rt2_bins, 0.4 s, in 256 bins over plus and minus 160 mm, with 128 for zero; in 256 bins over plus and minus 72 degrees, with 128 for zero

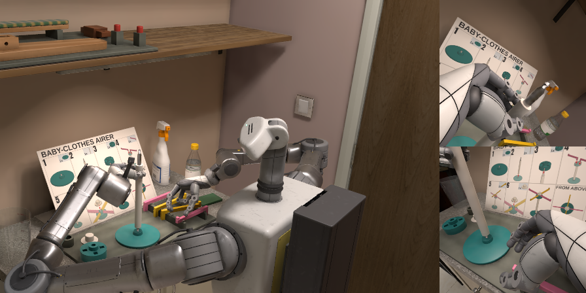R 488 -174 95, -10 64 -76, 99 15 0, 44, tips 14 21 134, 26 81 135, 6 81 135, -11 43 71. L 559 -45 252, 1 -96 -29, -100 -2 0, 17, tips 16 -33 134, 26 -65 136, 6 -66 135, -11 -47 60. Base. Camera -482 1005 922, 53 -77 -36, -80 -59 8

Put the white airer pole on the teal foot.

0 128 128 128 128 128 128 147 128 128 128 128 128 128 128 128 128 128 128 128 128 128 124 128 128 128 251 128 128 128 128 128 128 128 128 128 128 128 128 128 128 128
